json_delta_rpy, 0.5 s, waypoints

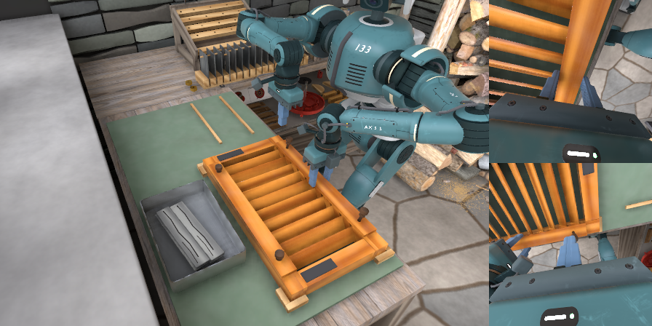R 398 74 981, 0 -1 -100, 1 -100 1, 0. L 367 242 869, 1 1 -100, -100 -1 -1, 41. Base. Camera 883 771 1544, -34 -67 -66, -89 46 0

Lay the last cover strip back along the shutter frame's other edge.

{"right": {"position": {"x": -0.6, "y": 0.6, "z": 0.2}, "rotation": {"roll": 0.4, "pitch": -0.2, "yaw": 0.0}}, "left": {"position": {"x": 0.0, "y": 0.0, "z": -2.0}, "grip": 0.50}, "base": {"forward": 0.1, "left": 0.0, "turn_left": 0.0}}
